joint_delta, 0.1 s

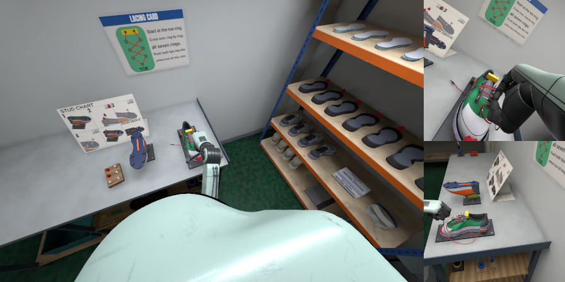R joints 33 -3 124 22 -68 -16, 554 -183 130, 35 3 -94, 91 -23 34, 0, tips 22 46 129, 25 64 131, 8 54 75, -13 52 66. Torso joints 712. Base. Camera 93 -35 822, 51 -28 -81, -48 -88 0

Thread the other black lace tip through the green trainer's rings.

R455531473396489559500t502511494i503488493m500500500r500500500 B500500500
